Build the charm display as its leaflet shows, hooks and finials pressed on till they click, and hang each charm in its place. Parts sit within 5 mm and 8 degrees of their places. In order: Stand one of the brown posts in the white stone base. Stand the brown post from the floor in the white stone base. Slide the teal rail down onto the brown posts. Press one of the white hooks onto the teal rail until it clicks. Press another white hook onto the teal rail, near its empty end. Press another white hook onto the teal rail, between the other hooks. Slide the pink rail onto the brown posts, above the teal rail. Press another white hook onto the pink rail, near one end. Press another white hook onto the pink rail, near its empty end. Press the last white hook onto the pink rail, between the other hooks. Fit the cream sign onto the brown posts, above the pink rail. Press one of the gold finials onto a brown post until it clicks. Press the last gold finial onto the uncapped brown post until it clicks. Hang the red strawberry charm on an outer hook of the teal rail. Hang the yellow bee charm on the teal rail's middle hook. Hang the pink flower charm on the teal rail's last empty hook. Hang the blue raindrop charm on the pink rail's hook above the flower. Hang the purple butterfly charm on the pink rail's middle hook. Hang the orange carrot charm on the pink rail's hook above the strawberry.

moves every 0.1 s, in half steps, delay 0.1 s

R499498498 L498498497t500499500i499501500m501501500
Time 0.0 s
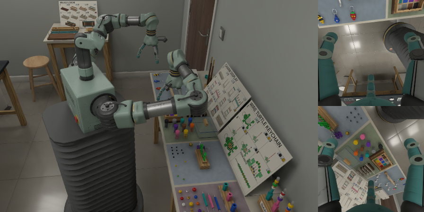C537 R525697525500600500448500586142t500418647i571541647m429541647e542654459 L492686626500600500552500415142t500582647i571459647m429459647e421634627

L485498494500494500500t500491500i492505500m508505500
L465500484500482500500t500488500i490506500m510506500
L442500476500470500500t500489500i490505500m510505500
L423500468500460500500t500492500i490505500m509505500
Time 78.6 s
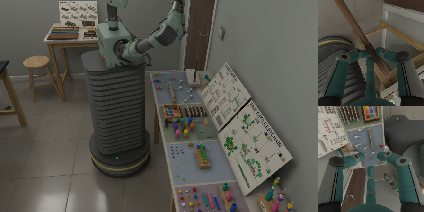C537 R531647614500600500416500555031t500476646i521512646m480512647e511620555 L482783783545586476584470545013t500520647i509493644m491492644e404685795

L540432483511536472500
L540434480513536470500
L540436477516536471500
L542436476516536471500
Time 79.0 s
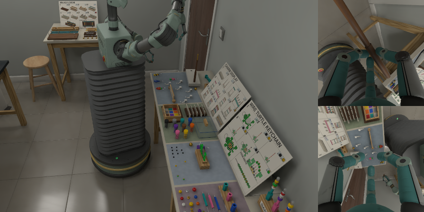C537 R531647614500600500416500555031t500476646i521512646m480512647e511620555 L489772780552580471585453524013t500520647i509493644m491492644e401683795

L541438474516534471500
L541438474514532469500
L541440472516532468500
L542442469518532467500
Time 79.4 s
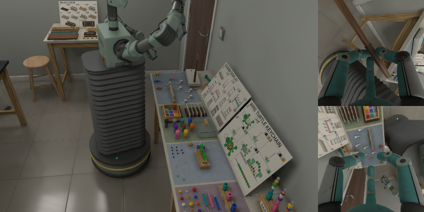C537 R531647614500600500416500555031t500476646i521512646m480512647e511620555 L496762776559574467578438503013t500520647i509493644m491492644e401682795

L543442468519532468500
L544442465519530468500
L545442466520528467500
L544444465520528467500
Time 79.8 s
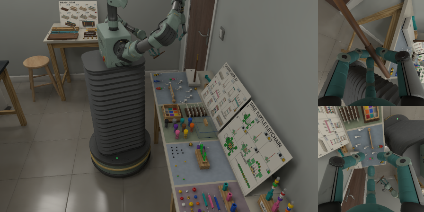C537 R531647614500600500416500555031t500476646i521512646m480512647e511620555 L505751770567565463562424479013t500520647i509492644m491492644e402682796

L544446465519528466500
L544448462522526466500e524502502
L544448462522526466500e527500502
L546446461524524465500e531502502
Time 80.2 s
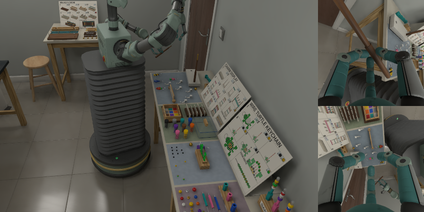C537 R531647614500600500416500555031t500476646i521512646m480512647e511620555 L512744765572557460545419463013t500520647i509492644m491492644e404683796

L546448461524524465500
L546450458524522465500
L546450458524520465500
L546452458524520465500
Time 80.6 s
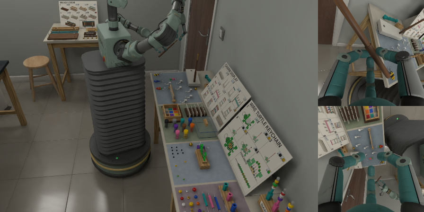C537 R531647614500600500416500555031t500476646i521512646m480512647e511620555 L521734758577547457519419445013t500520647i509492644m491492644e410684796

L545452456525520464500
L545454456525518464500
L546454455527516462500
L548456454527516462500
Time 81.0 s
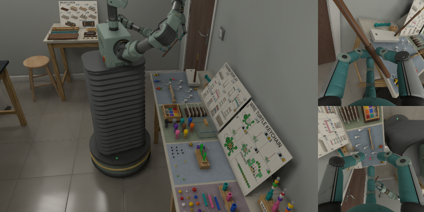C537 R531647614500600500416500555031t500476646i521512646m480512647e511620555 L528728752581539455499425434013t500520647i509492644m491492644e414686796

L548458454527516462500
L550460453527514462500
L550462453527512462500
L551464452528510464500e568478494
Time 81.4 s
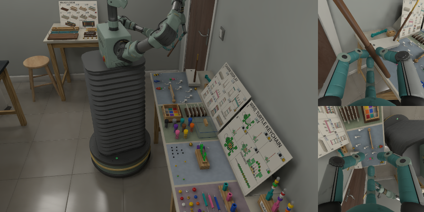C537 R531647614500600500416500555031t500476646i521512646m480512647e511620555 L537721745584528453478439424013t500520647i509492644m491492644e422688795

L551464452530510463500e577458492
L551466452530508463500e582452489
L550470450530508463500
L552474449530506463500
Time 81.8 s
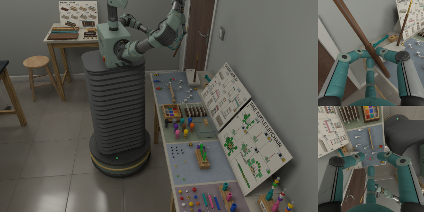C537 R531647614500600500416500555031t500476646i521512646m480512647e511620555 L547715737586518452462460417013t500520647i509492644m491492644e433683794

L553478448530506463500
L554484449528504461500
L558492447527504462500
L562508443523502470500
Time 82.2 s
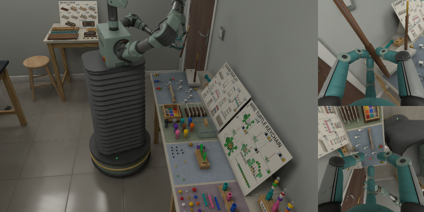C537 R531647614500600500416500555031t500476646i521512646m480512647e511620555 L556712729587508452453484413013t500520647i509492644m491492644e446682790

L567522442518500477500
L562538449510500487500
L552550459e564540452
L538560471e549540458
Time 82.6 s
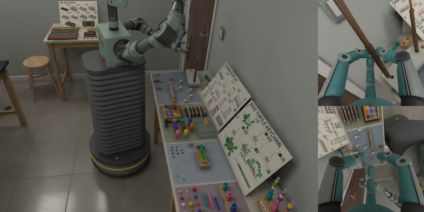C537 R531647614500600500416500555031t500476646i521512646m480512647e511620555 L569717719587501451451499413013t500520647i509492644m491492644e461689782

L530564480e538542461
L523564488e531542464
L520558490
L511540492
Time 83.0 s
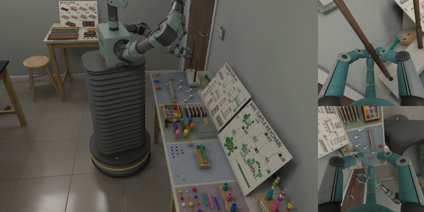C537 R531647614500600500416500555031t500476646i521512646m480512647e511620555 L573727717587501451451499413013t500520647i509492644m491492644e466694777

L504522495
hold
hold
hold
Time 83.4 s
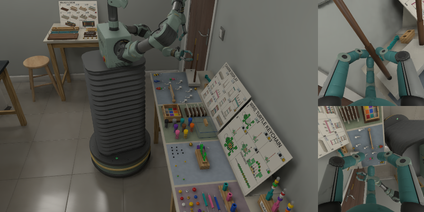C537 R531647614500600500416500555031t500476646i521512646m480512647e511620555 L575731716587502451451499413013t500520647i509492644m491492644e468698774

hold
hold
hold
L496494501
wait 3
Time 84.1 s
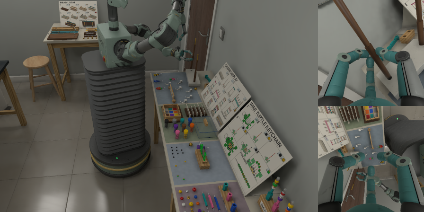C537 R531647614500600500416500555031t500476646i521512646m480512647e511620555 L574731716587502451451499413013t500520647i509492644m491492644e468698774

hold
L499506498499500496500
L499514498498500491500
L498520497498500491500
L499516498
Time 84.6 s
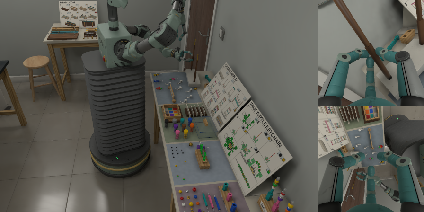C537 R531647614500600500416500555031t500476646i521512646m480512647e511620555 L575733716587499451451500413013t500520647i509492644m491492644e468699774

hold
hold
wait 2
L497502500
L497508500
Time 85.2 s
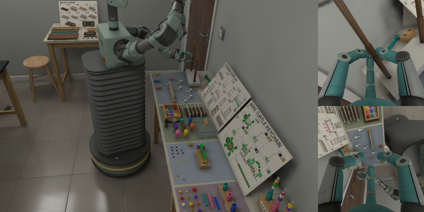C537 R531647614500600500416500555031t500476646i521512646m480512647e511620555 L575735716587498451451500413013t500520647i509492644m491492644e468701772

L497512500
L497512500499500498500
hold
hold
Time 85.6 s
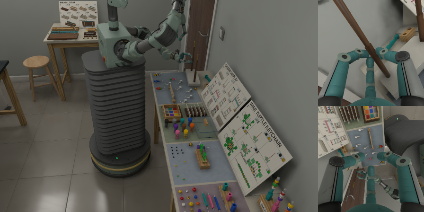C537 R531647614500600500416500555031t500476646i521512646m480512647e511620555 L575737716587497451451500413013t500520647i509493644m491492644e468703771

hold
hold
L497508500
L497516500
L497522500
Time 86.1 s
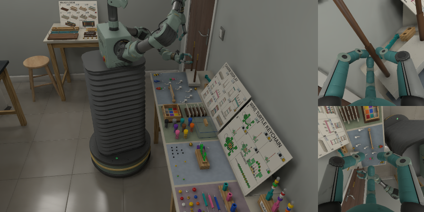C537 R531647614500600500416500555031t500476646i521512646m480512647e511620555 L575739716587497451451500413013t500520647i509493644m491492644e469704771

L497520500
L496516501
L496512501
L496508501
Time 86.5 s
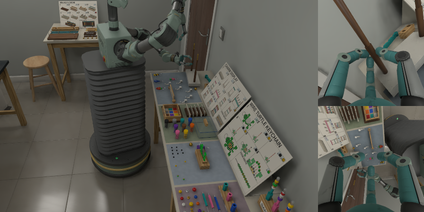C537 R531647614500600500416500555031t500476646i521512646m480512647e511620555 L575742716587497451451500413013t500520647i509493644m491492644e469706770

L497502500
hold
hold
Lt500494497i499503499m500503499
Lt500498499i504500501m496500501
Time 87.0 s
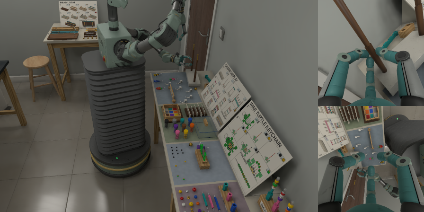C537 R531647614500600500416500555031t500476646i521512646m480512647e511620555 L575743716587497451451500413013t500520647i509492644m491492644e469706769

Lt500503499i510497502m490497502
Lt500504500i511496502m489496503
Lt500504500i510496502m490496502
Li504498501m496498501
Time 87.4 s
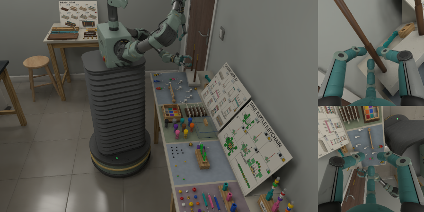C537 R531647614500600500416500555031t500476646i521512646m480512647e511620555 L575743716587497451451500413030t500523646i519489646m480489646e469706769

Lt500501500
hold
hold
hold
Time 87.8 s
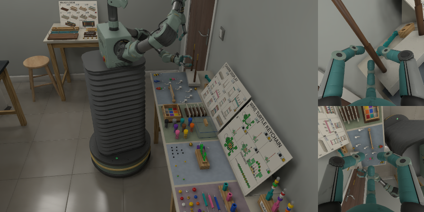C537 R531647614500600500416500555031t500476646i521512646m480512647e511620555 L575743716587497451451500413032t500524646i521488647m479488647e469706769

hold
hold
hold
L492498503
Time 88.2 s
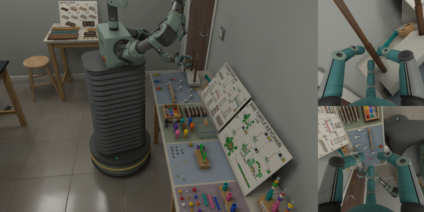C537 R531647614500600500416500555031t500476646i521512646m480512647e511620555 L575743716587497451451500413032t500524646i521488647m479488647e469706769

L488498507
L482498509
L480496510
L478496511
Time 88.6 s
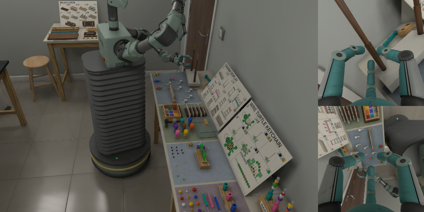C537 R531647614500600500416500555031t500476646i521512646m480512647e511620555 L573743717587497452451500413032t500524646i521488647m479488647e467706771

L475496514
L463498520
L452498526500500503500
L442494523497500512500
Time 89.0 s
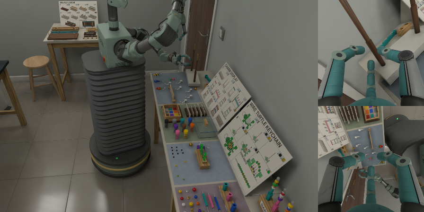C537 R531647614500600500416500555031t500476646i521512646m480512647e511620555 L569743719587497452451500413032t500524646i521488647m479488647e465706773

L440488520492500523500
L437480512488498534500e458452547
L433476508486498541500e453446548
L428474504486496545500e456436545
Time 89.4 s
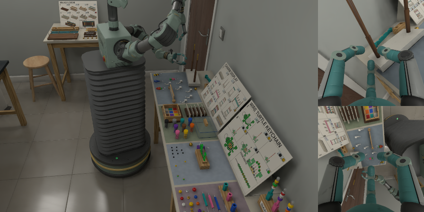C537 R531647614500600500416500555031t500476646i521512646m480512647e511620555 L558741723588509453454487412032t500524646i521488647m479488647e454699782

L427474502485496546500e463426540
L427472502486494545500
L428472501485492546500
L430470503488490547500
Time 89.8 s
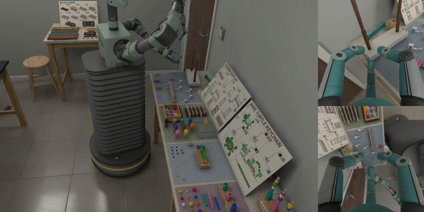C537 R531647614500600500416500555031t500476646i521512646m480512647e511620555 L547738723585525454461470413032t500524646i521488647m479488647e450690788

L430472503488488547500
L431470504488486547500
L431472504489484546500
L431470504489482546500e489398496
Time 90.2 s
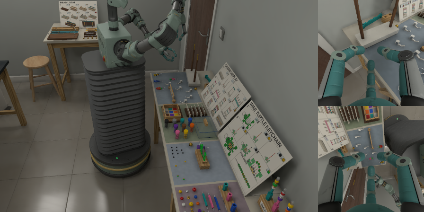C537 R531647614500600500416500555031t500476646i521512646m480512647e511620555 L534734724578546457480453414032t500524646i521488647m479488647e447666790

L431470504491482544500e484404495
L431470504491480544500e481412492
L432470506491478544500e484408485
L432470506492476543500e481418484
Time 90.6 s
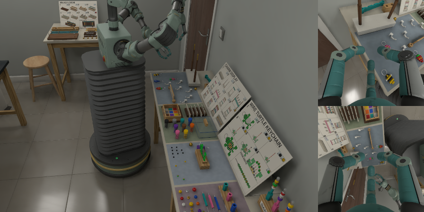C537 R531647614500600500416500555031t500476646i521512646m480512647e511620555 L523730724570560462499446416032t500524646i521488647m479488647e445654789

L435470506494476542500e476430485
L434470505494474542500e471440492
L432470506496474541500e472446489
L432470506496472541500e473446488
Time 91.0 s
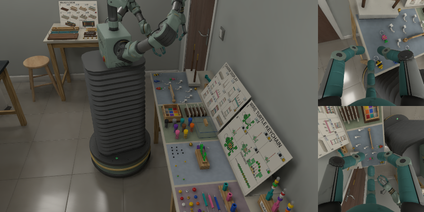C537 R531647614500600500416500555031t500476646i521512646m480512647e511620555 L512726726559574468525446420032t500524646i521488647m479488647e440642788

L433468508497472540500e474446485
L433468508498470541500e476446481
L433466508500468540500e477446480
L433466508502468539500e478454481
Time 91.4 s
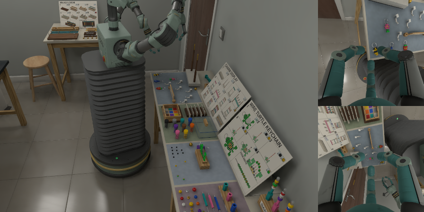C537 R531647614500600500416500555031t500476646i521512646m480512647e511620555 L501721727545586475549453427032t500524646i521488647m479488647e434634786

L434466509503466538500e478464487
L436466511505466536500e478474491
L438466514505466536500e480480493
L439462516506466535500e481482494
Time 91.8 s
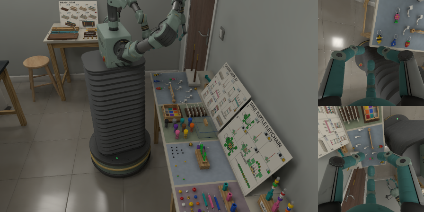C537 R531647614500600500416500555031t500476646i521512646m480512647e511620555 L488715730528595485574468440032t500524646i521488647m479488647e428626783

L442460519508466534500e482484493
L444458522510464533500e485486494
L448456527511464532500e485488494
L454454532513466530500e488492497
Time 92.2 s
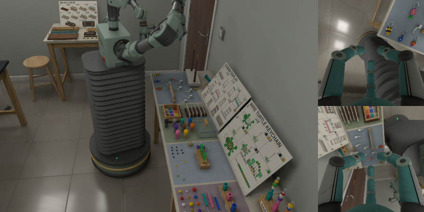C537 R531647614500600500416500555031t500476646i521512646m480512647e511620555 L479709733512599493589486456032t500524646i521488647m479488647e424624783

L463450540512470526500e484500502
L480442557509480518500e472522516
L495434574506488511500e460544530
L504434582e460554533
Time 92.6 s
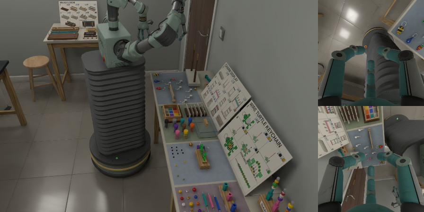C537 R531647614500600500416500555031t500476646i521512646m480512647e511620555 L474699742500600499595499468032t500524646i521488647m479488647e419627785

L503438580e462548529
L486444565e462534519
L473452548e461528514
L472468526e469518508
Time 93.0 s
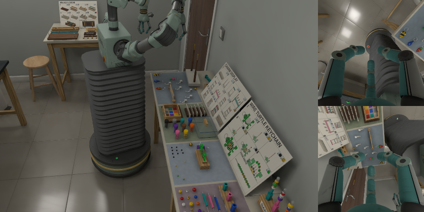C537 R531647614500600500416500555031t500476646i521512646m480512647e511620555 L473690754500600499595500469032t500524646i521488647m479488647e411634789

Le485508504
hold
hold
L499498498500500500500
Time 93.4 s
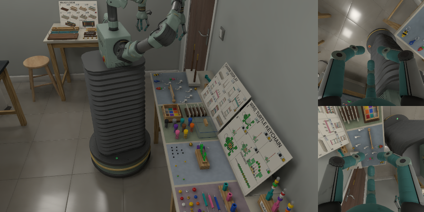C537 R531647614500600500416500555031t500476646i521512646m480512647e511620555 L471688755500600500595500469032t500524646i521488647m479488647e409635789

hold
B500500503
B501500511
B501501523
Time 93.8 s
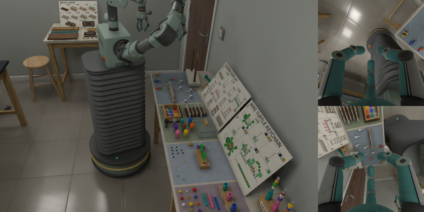C537 R531647615500600500416500554031t500476646i521512646m480512647e512620556 L470688756500600500595500470032t500524646i521488647m479488647e408635789

L498498501 B502501536
B502501548
B503501558
B503502567
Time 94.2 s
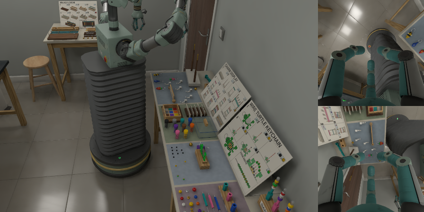C537 R535647627500600500411500545031t500476646i521512646m480512647e520620564 L459688761500600500598500480032t500524646i521488647m479488647e397635788

B503503574
B503503580
B504502583
B504502584
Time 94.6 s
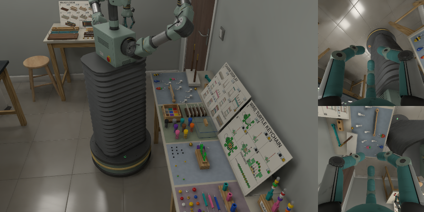C537 R538647656500600500403500523031t500476646i521512646m480512647e540620593 L433688767500600500600500504032t500524646i521488647m479488647e364635778

B504502583
B504503580
B504502575
B503502568
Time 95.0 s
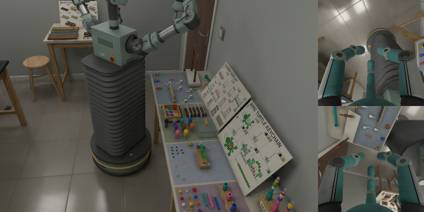C537 R536647679500600500400500503031t500476646i521512646m480512647e549620615 L411688768500600500597500523032t500524646i521488647m479488647e344635766

B502502559
B502502549
B502501538
B501500525
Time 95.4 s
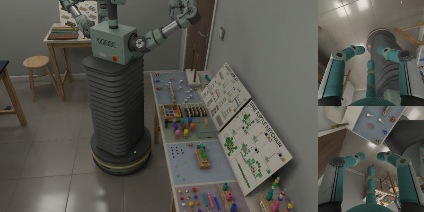C537 R531647698500600500401500487031t500476646i521512646m480512647e554620638 L393688766500600500592500538032t500524646i521488647m479488647e326635752

B501500512
hold
hold
hold
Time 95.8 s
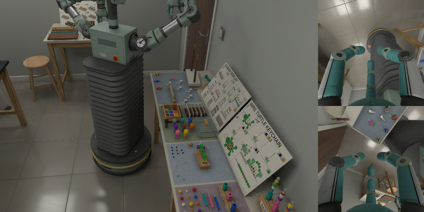C537 R530647701500600500401500484031t500476646i521512646m480512647e555620644 L390688765500600500591500541032t500524646i521488647m479488647e322635748

hold
hold
R499504498e500506503 L499504498e502506503
R499520498e500522503 L499518498e502520503
R500540497e501540504 L500538497e502540503
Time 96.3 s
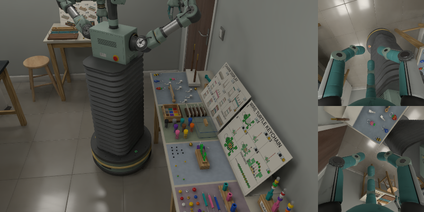C537 R530648701500600500401500484031t500476646i521512646m480512647e555621644 L390689765500600500591500541032t500524646i521488647m479488647e322636748

R500556497e504556505 L500556497e502554503
R500562497e505562504 L500564497e501560504
R499556498e502558503 L499558498e502556503
R498552497e501554504 L499552498e501554502
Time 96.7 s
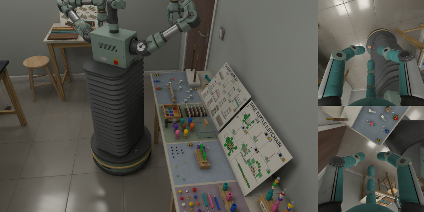C537 R530658701500600500401500484031t500476646i521512646m480512647e556631644 L390700765500600500591500541032t500524646i521488647m479488647e322646748

R498550497e500552503 L498550497e501554502
R498546497e497550502 L498544497e503550500
R500534497e494538502 L499532498e504540499
hold
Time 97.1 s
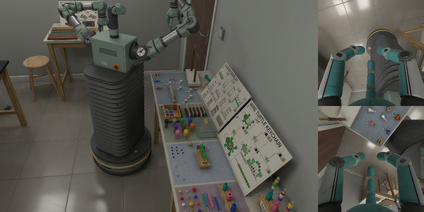C537 R530666701500600500401500484031t500476646i521512646m480512647e556638644 L390707765500600500591500541032t500524646i521488647m479488647e321652748

hold
hold
hold
hold
